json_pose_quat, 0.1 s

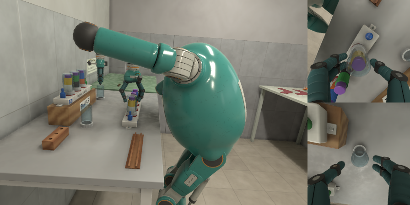R 644 -230 130, 0 0 -100, 49 -87 0, 66, tips 0 -42 146, 12 41 147, -12 41 147. L 305 53 119, 0 0 -100, 71 70 0, 53, tips 0 36 145, 12 -35 147, -12 -34 146. Base. Camera -35 958 386, 23 -93 -28, -96 -26 7
{"right": {"position": [0.644, -0.230, 0.130], "rotation": [0.000, 0.968, 0.251, -0.002], "gripper": 0.066, "thumb": [0.000, -0.042, 0.146], "index": [0.012, 0.041, 0.147], "middle": [-0.012, 0.041, 0.147]}, "left": {"position": [0.305, 0.053, 0.119], "rotation": [0.000, 0.385, 0.923, 0.000], "gripper": 0.053, "thumb": [0.000, 0.036, 0.145], "index": [0.012, -0.035, 0.147], "middle": [-0.012, -0.034, 0.146]}, "base": [0.000, 0.000, 0.000]}

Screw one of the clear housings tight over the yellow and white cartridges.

{"right": {"gripper": 0.067, "index": [0.012, 0.042, 0.147]}, "left": {"rotation": [0.000, 0.400, 0.916, 0.000], "gripper": 0.043, "thumb": [0.000, 0.031, 0.145], "index": [0.012, -0.030, 0.147], "middle": [-0.012, -0.030, 0.146]}}
